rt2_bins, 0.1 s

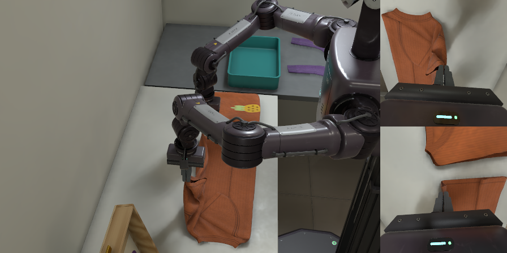R 511 -187 83, 1 1 -100, -100 -1 -1, 2. L 520 134 138, 1 0 -100, 100 2 1, 2. Base. Camera 328 1131 1245, 13 -74 -66, -99 -17 -1

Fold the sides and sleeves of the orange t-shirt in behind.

0 126 128 128 128 125 128 255 125 127 128 128 127 128 255 128 128 128
